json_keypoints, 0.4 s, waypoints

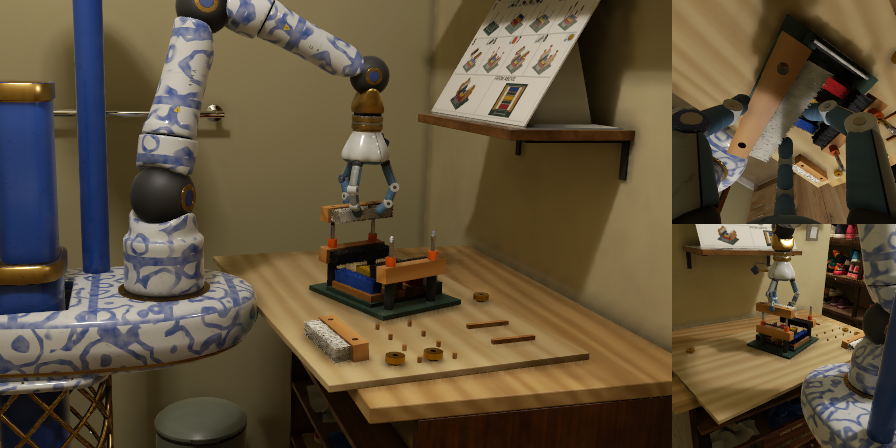R 440 46 180, -1 1 -100, 35 -94 -1, 57, tips 0 -47 147, 26 17 145, -25 17 145. Base. Camera -7 -1385 445, 26 95 -20, 97 -26 3
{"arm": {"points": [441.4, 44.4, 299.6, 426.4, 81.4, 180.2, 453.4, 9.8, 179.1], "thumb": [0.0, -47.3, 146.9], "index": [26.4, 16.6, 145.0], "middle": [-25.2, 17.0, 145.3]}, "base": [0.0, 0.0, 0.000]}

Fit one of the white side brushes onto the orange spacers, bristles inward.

{"arm": {"points": [441.5, 44.6, 286.6, 429.1, 74.7, 167.1, 450.8, 17.2, 166.2], "thumb": [0.0, -25.3, 142.5], "index": [26.0, 4.0, 142.8], "middle": [-22.3, 1.1, 141.9]}}
